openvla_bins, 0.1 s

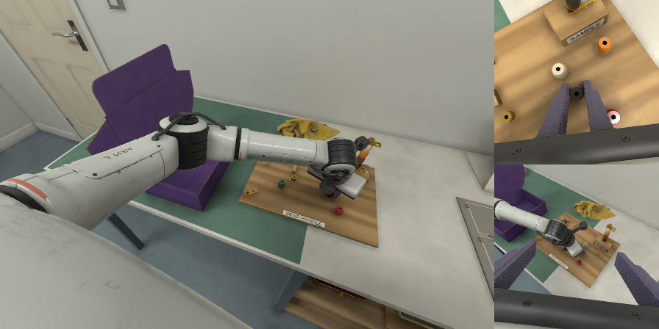R 298 -14 184, -21 -11 97, 98 -8 20, 128. L 262 81 637, 31 37 88, 73 50 -47, 22. Base. Head 27 47. Camera 553, 0 -68 -73

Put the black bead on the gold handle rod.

128 128 128 128 128 128 255 128 126 126 128 128 128 0 128 128 128 128 128
